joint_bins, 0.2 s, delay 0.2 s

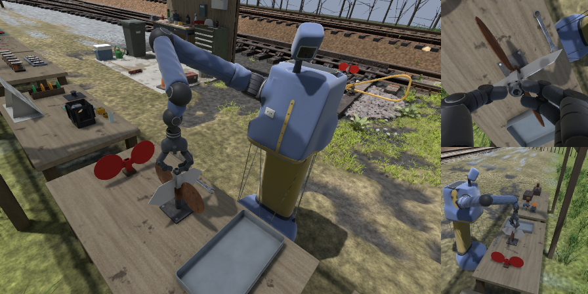R joints 121 33 -118 110 -72 20 19, 726 -160 262, 0 0 -100, -82 57 0, 23, tips 0 -23 158, 15 21 160, -15 22 160. Torso joints 624. Base. Camera 1203 503 945, -63 -54 -56, -68 73 6

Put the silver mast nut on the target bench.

125 129 133 128 124 126 201 38 128 128 128 128 128 128 128 128 128 128 128 128 128
